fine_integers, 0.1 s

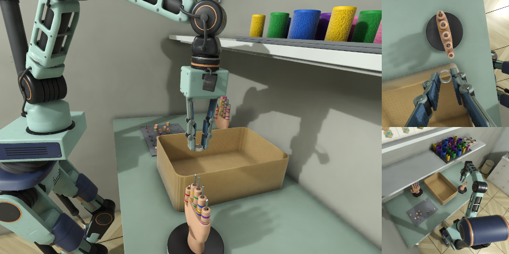R 497 -302 281, -1 0 -100, -99 -17 1, 24. Base. Camera 377 -792 531, 18 90 -39, 98 -17 6
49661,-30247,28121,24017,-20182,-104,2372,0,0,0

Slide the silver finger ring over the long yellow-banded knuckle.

48754,-34153,25988,23974,-20143,-11,1,0,-2,0
